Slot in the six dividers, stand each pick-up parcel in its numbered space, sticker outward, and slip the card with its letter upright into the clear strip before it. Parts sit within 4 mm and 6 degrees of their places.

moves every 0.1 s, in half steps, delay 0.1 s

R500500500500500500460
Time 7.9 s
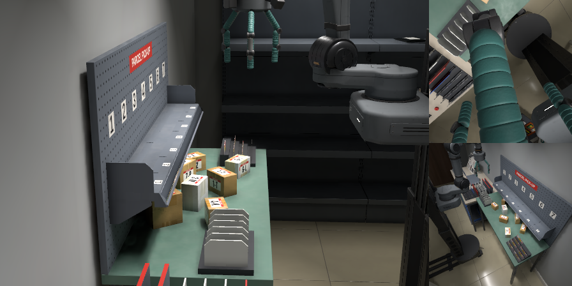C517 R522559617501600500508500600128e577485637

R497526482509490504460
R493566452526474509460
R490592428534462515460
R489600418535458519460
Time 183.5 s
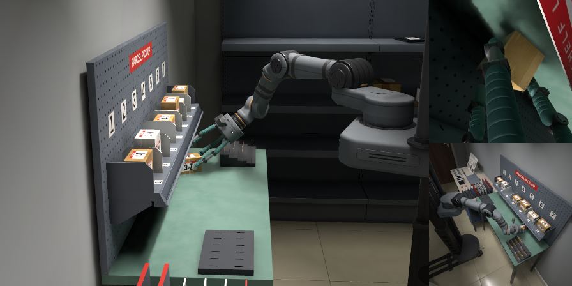C517 R478664748420559485558581510068e557574728

R526498447
R534498451
R541500455
R548500463
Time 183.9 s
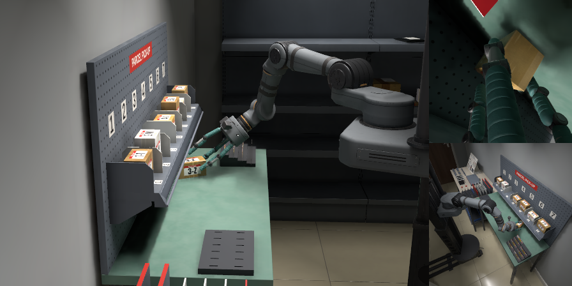C517 R484663737420559486558581510067e557566727

R553500468
R555500474
R556500478
R558500483
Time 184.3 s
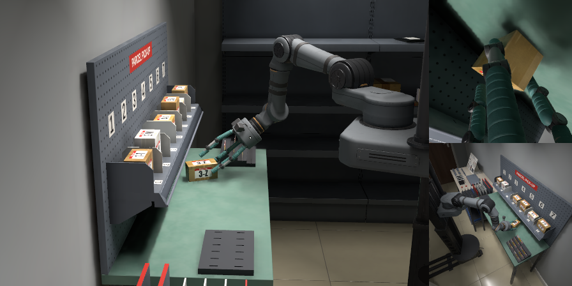C517 R496663730420559486558581510066e563563730

R556500486
R551502490
R544502494
R538502493
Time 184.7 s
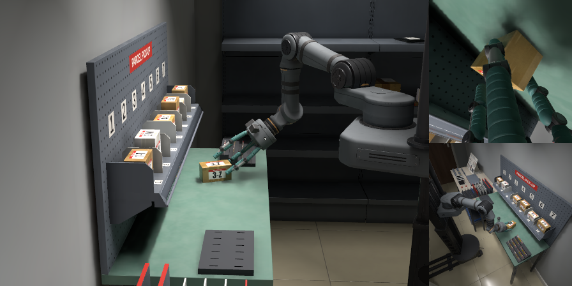C517 R508663728420559486558581510066e570562733

R536502494
R526502497
R518502499
R508502500
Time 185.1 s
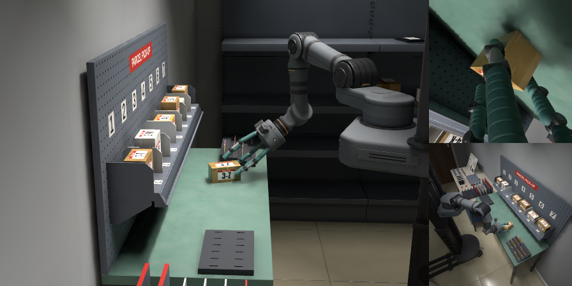C517 R514664727420558485558581510066e574562736

hold
hold
R500500500500500500516
hold
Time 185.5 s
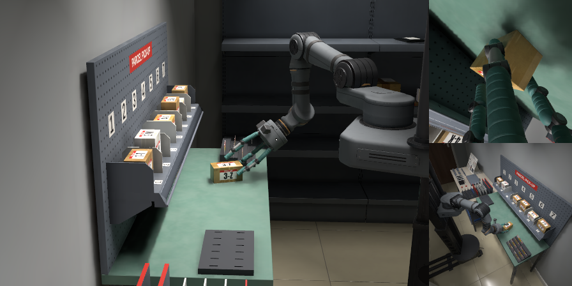C517 R515664727420559485558581510067e574562736

hold
hold
hold
hold
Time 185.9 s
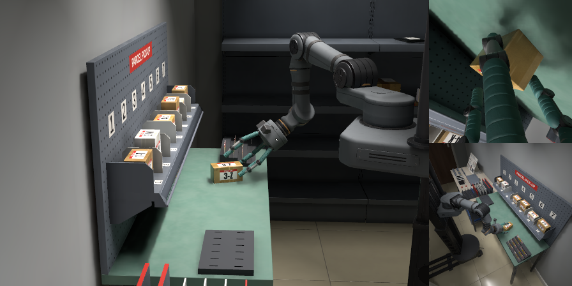C517 R515664727420559485558581510082e574562736

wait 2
R531500506
R562500511
R573500515500500500500
R563498511499496496517
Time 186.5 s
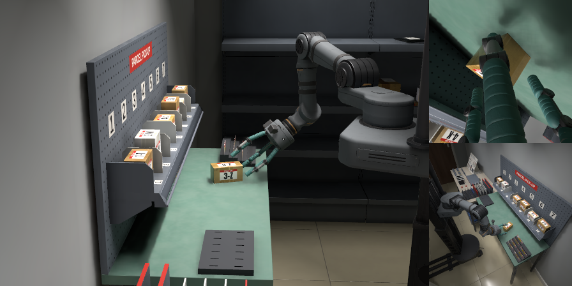C517 R526664729420559486558581510082e584562739

R523492502499480484500
R487484498501466468500
R463478496507462459500
R455476496515462452500
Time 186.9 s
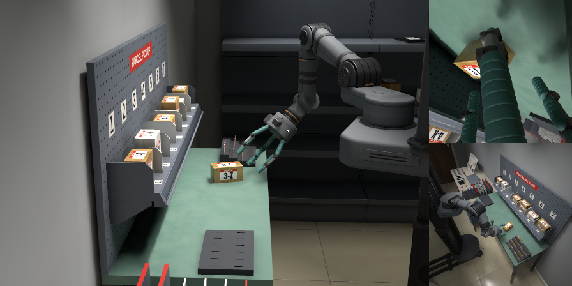C517 R526661728438573471569568524099e578551734

R453474495523466450500
R452476491531472449500
R451482481535476455500
R449484473538476460500
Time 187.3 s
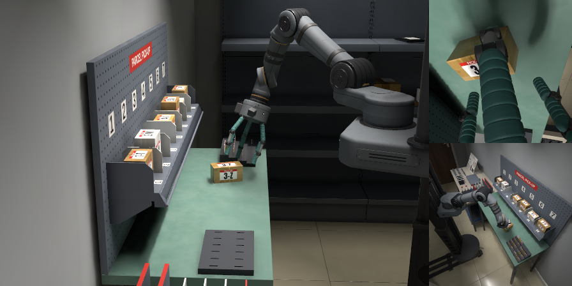C517 R517656726475595478579532552099e558540715

R455488473541476463500
R462492476539478470500
R473498485528484482500
R488506493514492492500
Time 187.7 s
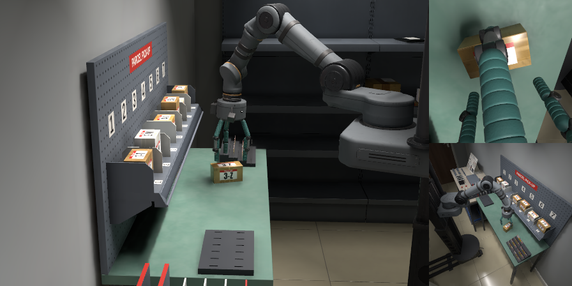C517 R509655721498600502574500568099e542537697

hold
R500502500502500499500
hold
hold
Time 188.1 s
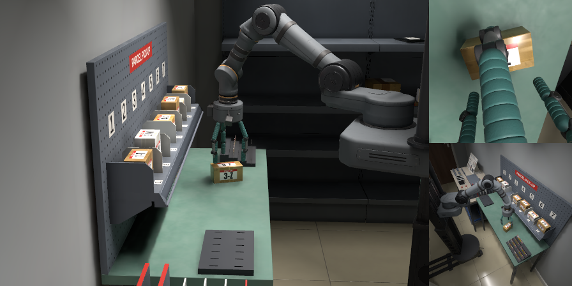C517 R509655721499600505573497568099e540537696

R500516500
R502534499
R500542500
R499540502
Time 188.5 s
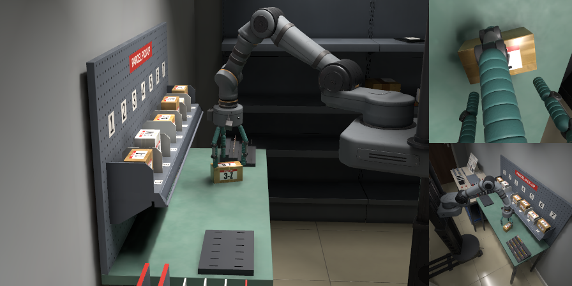C517 R509662721500600505573497568099e538541697

R499528502
R500514500
R500504500
hold
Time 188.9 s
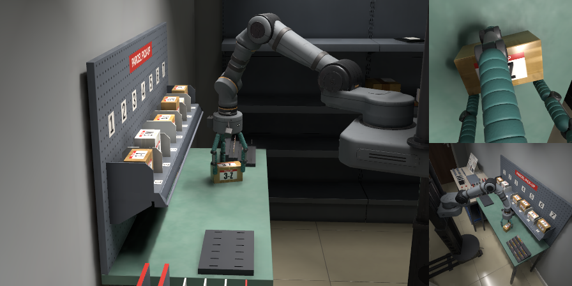C517 R509666722499600505573497568099e537544698

hold
R500500500500500500476
hold
hold
hold
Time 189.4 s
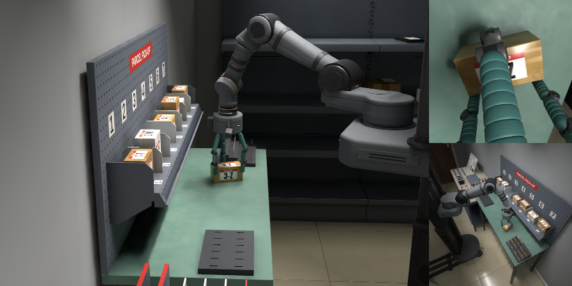C517 R509666722499600505573497568088e537544698

hold
hold
hold
R500502500500500500495
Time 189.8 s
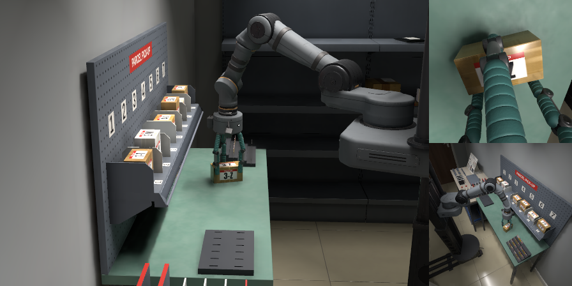C517 R509665722499600505573497568079e537544698

hold
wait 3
R500484500
R498462494499496498500
R494434466496482493500
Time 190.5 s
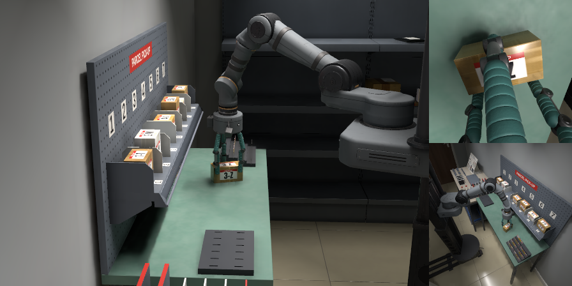C517 R509663722499600505573497569078e538541697

R488416435493466490500
R483410413490458488500
R481412404488458487500
R480416402487460489500
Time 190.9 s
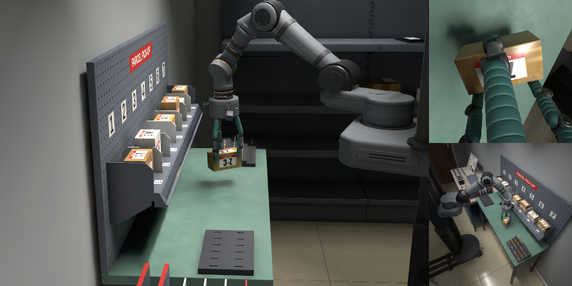C517 R506645707506600500553497585078e539530685

R480416400487458491500
R480418400490458495500
R476418401491458496500
R472420402489458497500
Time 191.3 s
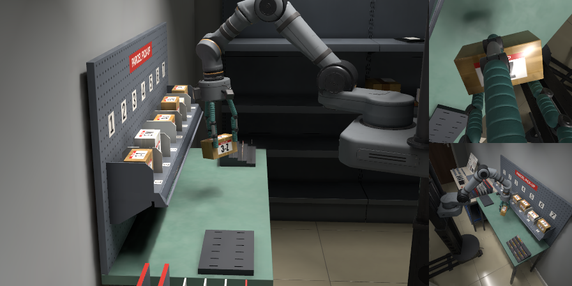C517 R502627686511599495525502597078e541523672

R468424401489460499500
R455432403493460504500
R442438406496458509500
R427460425499460513500
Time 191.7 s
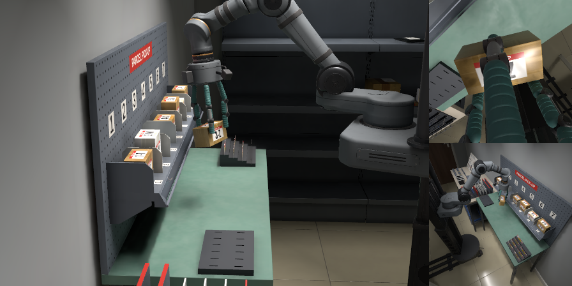C517 R494611665512599493494508599078e539521660

R412484446503464518500
R413502473504470520500
R420510490506474519500
R428516502507478517500
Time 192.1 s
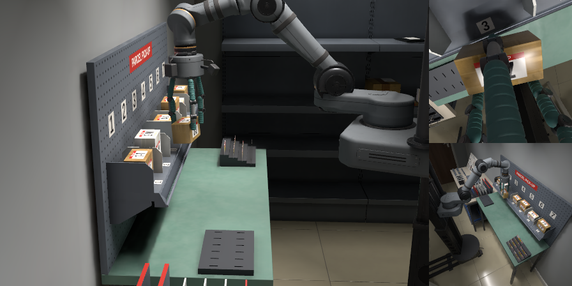C517 R476608655502600497467503594078e532526653

R433516505507482517500
R452514506504488513500
R472508504
hold
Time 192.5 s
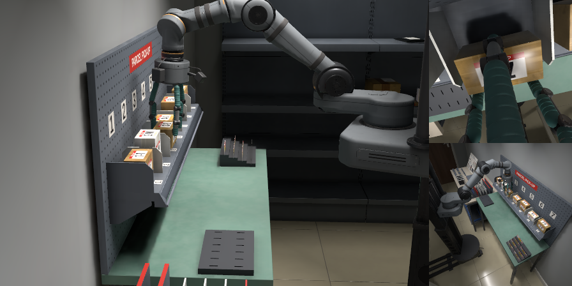C517 R464611655493600500456496590078e527530652

hold
R500500500
hold
R498502501
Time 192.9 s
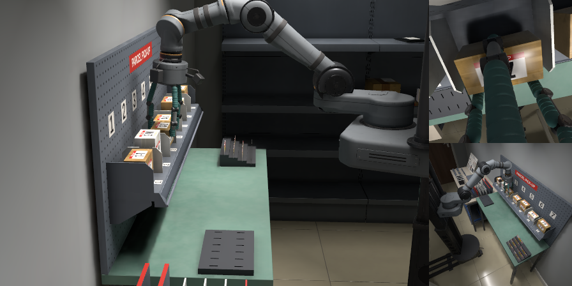C517 R463611655492600500456496590078e527531652

R488506501499500498500
R479512500499500496500
R479518500
R486518502
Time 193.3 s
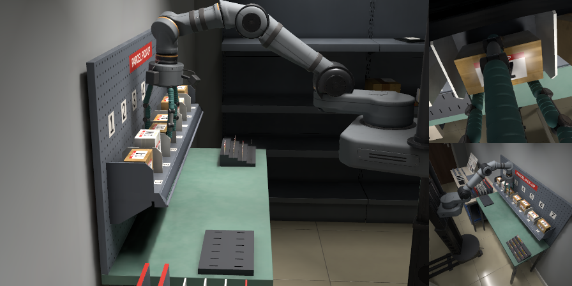C517 R459614655494600500456498590078e522536652

R494514502500500500500
R498510501
hold
hold
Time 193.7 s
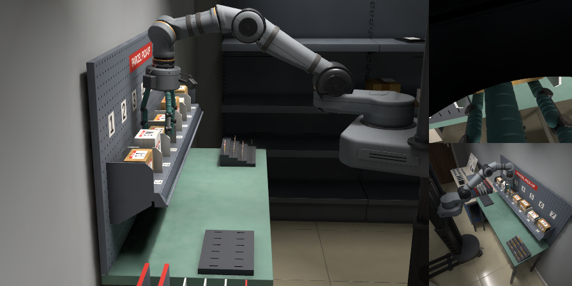C517 R459615656494600500456497590078e521538652

R498500501500500500500
hold
hold
hold
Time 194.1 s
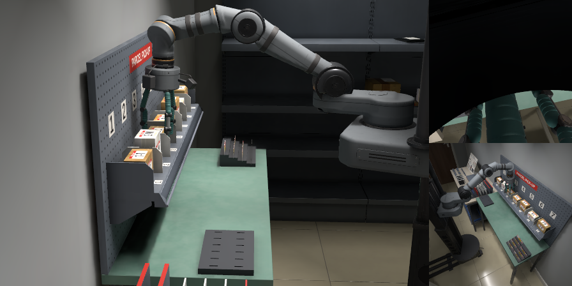C517 R458615656494600500456497590078e521538651

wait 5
R500500500500500500511
hold
hold
hold
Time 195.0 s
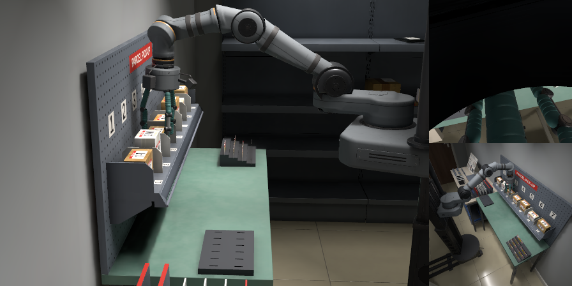C517 R458615656494600500456497590085e521538652

hold
hold
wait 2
R502474499
R507450504500500500460
